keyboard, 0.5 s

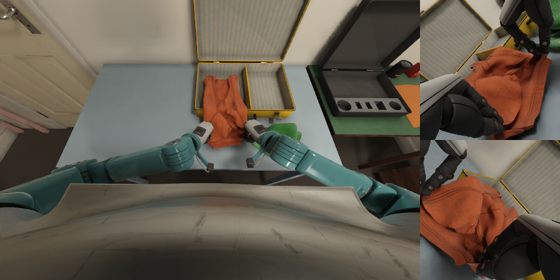R 145 508 240, -4 99 15, -26 -15 95, 0, tips 15 39 125, 21 50 126, 4 51 126. L -11 508 235, 7 98 19, -38 20 -90, 0, tips 15 -41 126, 22 -47 125, 4 -50 127. Base. Head 1 66. Camera 554, 0 91 41, 100 0 0

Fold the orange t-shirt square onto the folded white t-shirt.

R> a2 r20 w11 k1 q2 L> a1 r20 w13 k1 e1
